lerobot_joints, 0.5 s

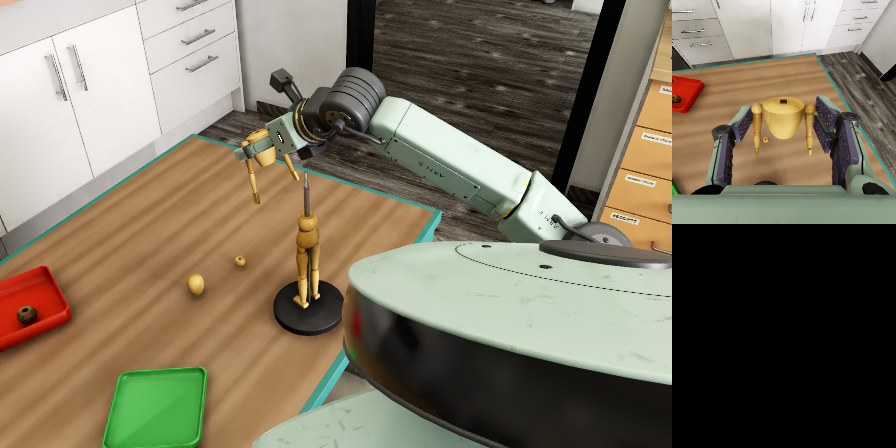R joints 63 108 -60 104 -87 63 23, 815 37 262, 73 35 -59, 47 -88 5, 76. Torso joints 599. Base. Camera 2 191 741, 74 -26 -62, -32 -95 1
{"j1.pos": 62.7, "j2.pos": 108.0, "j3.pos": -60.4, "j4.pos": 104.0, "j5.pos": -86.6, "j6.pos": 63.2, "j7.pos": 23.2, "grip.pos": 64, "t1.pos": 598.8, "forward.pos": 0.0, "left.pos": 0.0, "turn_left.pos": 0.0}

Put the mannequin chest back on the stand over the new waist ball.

{"j1.pos": 70.4, "j2.pos": 102.6, "j3.pos": -51.4, "j4.pos": 118.1, "j5.pos": -98.4, "j6.pos": 52.4, "j7.pos": 35.4, "grip.pos": 57, "t1.pos": 598.0, "forward.pos": 0.1, "left.pos": -0.1, "turn_left.pos": 0.0}
